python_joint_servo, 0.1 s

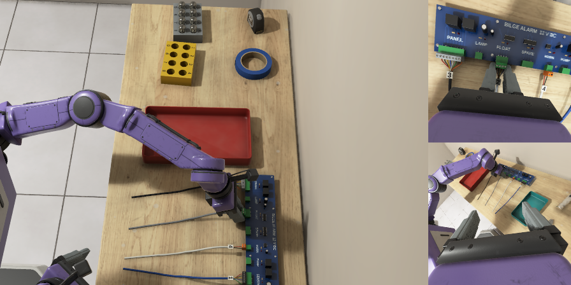R joints 151 73 79 103 105 94 -29, 431 -242 328, 47 64 -61, 74 -66 -13, 94. L joints 113 7 55 49 93 75 16, 723 93 22, 41 0 -91, 0 -100 0, 20. Torso joints 516. Camera 614 -845 1559, 2 60 -80, 100 2 4
right.servo_j([2.630, 1.275, 1.372, 1.800, 1.836, 1.635, -0.505])
right.gripper.move(0.094)
left.servo_j([1.973, 0.114, 0.967, 0.847, 1.621, 1.314, 0.276])
left.gripper.move(0.020)
torso.move(0.516)

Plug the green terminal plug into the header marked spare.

left.servo_j([1.984, 0.127, 0.965, 0.879, 1.617, 1.308, 0.294])
left.gripper.move(0.000)
